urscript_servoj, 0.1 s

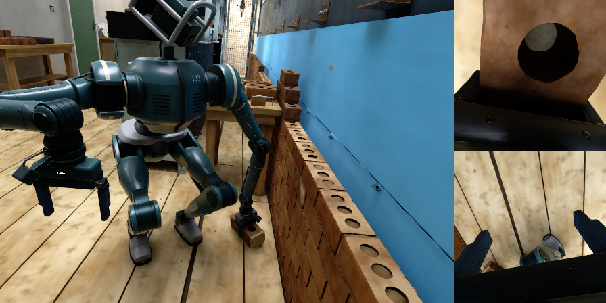R joints 84 72 -78 113 -89 97 -107, 402 -342 616, 0 0 -100, -54 -84 0, 110. L joints 13 36 -113 48 3 -18 104, 86 403 36, 1 16 -99, -1 -99 -16, 85. Torso joints 22. Base. Camera 946 -329 979, -77 50 -40, 52 85 7
servoj([1.4604, 1.2651, -1.3550, 1.9670, -1.5572, 1.6894, -1.8712]) # right
rq_move(0) # right
servoj([0.2195, 0.6329, -1.9664, 0.8324, 0.0579, -0.3218, 1.8216]) # left
rq_move(57) # left
set_torso([0.022])
set_base([0.000, 0.000, 0.0000])

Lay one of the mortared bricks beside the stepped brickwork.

servoj([1.4572, 1.2676, -1.3565, 1.9671, -1.5586, 1.6840, -1.8737]) # right
servoj([0.2497, 0.6449, -2.0353, 0.9143, 0.1246, -0.5410, 1.8150]) # left
rq_move(92) # left
set_torso([0.024])
set_base([0.000, 0.000, 0.0004])
